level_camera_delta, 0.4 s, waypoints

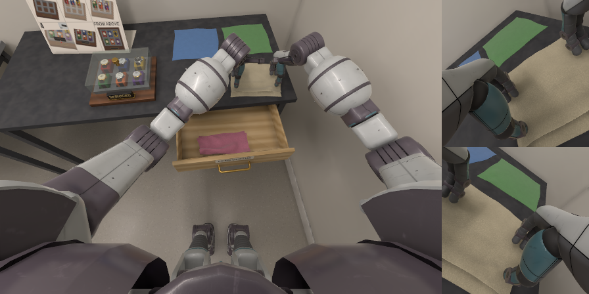R 264 648 660, 0 100 -4, -9 4 99, 53, tips 22 21 153, 30 96 155, 6 93 155. L 75 649 655, 1 100 -5, -4 -4 -100, 55, tips 22 -19 154, 29 -95 155, 6 -93 155. Base. Head 0 66. Camera 1522, 0 91 41, 100 0 0

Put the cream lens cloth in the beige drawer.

R500502499500500500488t500506500i500493500m500496500 L501502499500500500487t500493500i500506500m500504500 B500500500 E499500
